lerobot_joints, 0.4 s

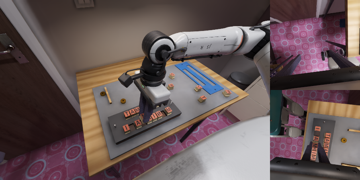R joints 96 52 -90 129 -78 86 -12, 319 -156 91, -8 11 -99, 100 -1 -8, 23. L joints 66 72 -46 124 96 -112 50, 350 330 140, 0 0 -100, 0 -100 0, 128. Torso joints 295. Base. Head -25 47. Camera 142 -34 464, 62 -29 -73, -42 -91 0
{"right_j1.pos": 96.0, "right_j2.pos": 51.8, "right_j3.pos": -90.5, "right_j4.pos": 129.4, "right_j5.pos": -78.4, "right_j6.pos": 85.8, "right_j7.pos": -11.8, "right_grip.pos": 18, "left_j1.pos": 65.8, "left_j2.pos": 71.7, "left_j3.pos": -45.8, "left_j4.pos": 123.6, "left_j5.pos": 95.6, "left_j6.pos": -111.6, "left_j7.pos": 50.4, "left_grip.pos": 100, "t1.pos": 294.9, "forward.pos": 0.0, "left.pos": 0.0, "turn_left.pos": 0.0, "pan.pos": -25.1, "tilt.pos": 47.0}

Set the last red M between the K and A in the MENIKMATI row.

{"right_j1.pos": 95.7, "right_j2.pos": 51.9, "right_j3.pos": -90.7, "right_j4.pos": 129.3, "right_j5.pos": -78.9, "right_j6.pos": 85.6, "right_j7.pos": -12.0, "right_grip.pos": 0, "left_j1.pos": 65.8, "left_j2.pos": 71.7, "left_j3.pos": -45.8, "left_j4.pos": 123.6, "left_j5.pos": 95.7, "left_j6.pos": -111.6, "left_j7.pos": 50.4, "left_grip.pos": 100, "t1.pos": 294.5, "forward.pos": 0.0, "left.pos": 0.0, "turn_left.pos": 0.0, "pan.pos": -25.0, "tilt.pos": 47.0}
